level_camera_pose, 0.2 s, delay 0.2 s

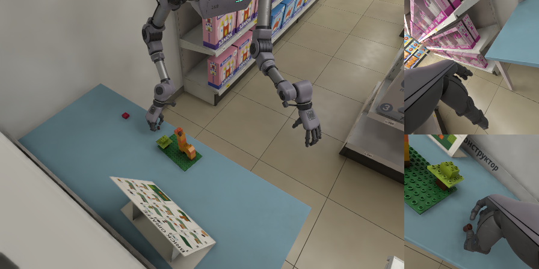R -297 1104 923, 0 100 0, -60 0 -80, 12, tips 15 27 108, 23 65 109, 5 43 74, -11 40 66, -27 37 59. L 434 958 731, 0 100 0, -39 0 92, 96, tips 15 12 123, 26 -105 124, 5 -106 125, -16 -106 122, -40 -102 103. Base. Camera 1121, -3 79 61, 100 4 0
R426776481500600500440500420012t500500500i500500500m500500500r500500500l500500500 L609740433500600500461500592096t500500500i500500500m500500500r500500500l500500500 B500500500

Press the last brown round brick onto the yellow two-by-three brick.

R426776481500600500440500420005t500505500i499495500r500500499
